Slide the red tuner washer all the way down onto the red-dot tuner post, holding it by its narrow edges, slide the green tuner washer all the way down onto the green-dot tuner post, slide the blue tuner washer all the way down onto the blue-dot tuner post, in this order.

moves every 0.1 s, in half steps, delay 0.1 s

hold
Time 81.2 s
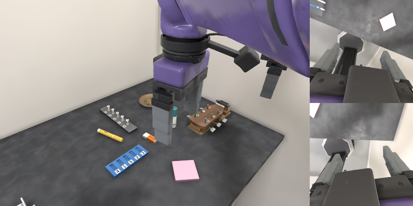C534 R586574381500600500558500582094e584489302 L510560323500600500558500581094e520502240

Le492504500
Le478510497
Le465516498
Le463518497
hold
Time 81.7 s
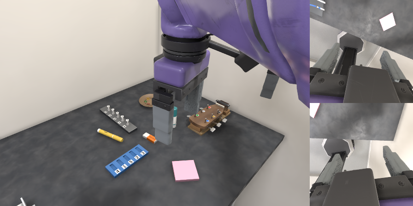C534 R586574381500600500558500582094e584489302 L510560323500600500558500581094e516504239

hold
hold
hold
B501500500
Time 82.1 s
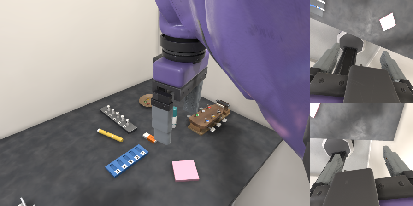C534 R586574381500600500558500582094e584489302 L510560323500600500558500581094e514505239

B508500502
B520500505
B534500508
B546500510
